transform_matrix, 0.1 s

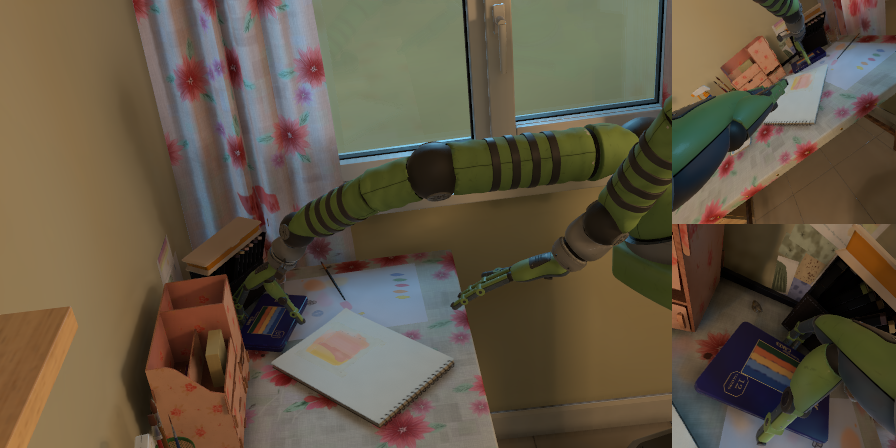R 521 -873 18, -3 4 -100, 47 -88 -5, 118, tips 15 -28 141, 23 110 144, 6 110 144. L 352 -310 152, 8 -11 -99, -57 81 -14, 31, tips 63 -122 85, 27 -162 112, 4 -174 119. Camera 1421 435 1125, -57 -66 -49, -70 70 -14
right matrix: 0.884 0.467 -0.029 0.521 0.467 -0.883 0.043 -0.873 -0.006 -0.051 -0.999 0.018; gripper: 0.118; thumb: 0.015 -0.028 0.141; index: 0.023 0.110 0.144; middle: 0.006 0.110 0.144
left matrix: -0.817 -0.571 0.078 0.352 -0.577 0.809 -0.114 -0.310 0.002 -0.138 -0.990 0.152; gripper: 0.031; thumb: 0.063 -0.122 0.085; index: 0.027 -0.162 0.112; middle: 0.004 -0.174 0.119

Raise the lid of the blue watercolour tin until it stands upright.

right matrix: 0.884 0.466 -0.031 0.521 0.467 -0.883 0.047 -0.873 -0.005 -0.056 -0.998 0.018; gripper: 0.117; thumb: 0.015 -0.024 0.143; index: 0.023 0.105 0.144; middle: 0.006 0.105 0.144
left thumb: 0.062 -0.122 0.085
